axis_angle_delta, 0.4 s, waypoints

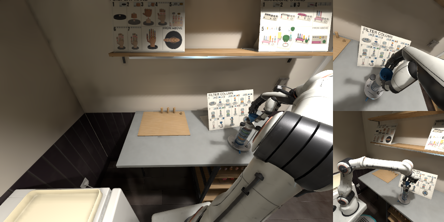R 450 -458 1159, 10 17 -98, 91 -41 2, 49, tips 21 30 176, 34 100 178, 9 101 177, -14 60 80, -31 60 72. Base. Camera 27 140 1553, 81 -14 -57, -17 -99 0

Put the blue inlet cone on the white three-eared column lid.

position: 0.0 0.1 -0.5; rotation: 0.82 -0.57 0.00 1.7; gripper: 3.4; thumb: 0.1 1.1 -0.2; index: -0.1 -0.5 -0.1; middle: 0.0 -0.6 -0.2; ring: 0.0 0.0 0.0; little: 0.1 0.0 0.0
base: 0.0 0.0 0.0
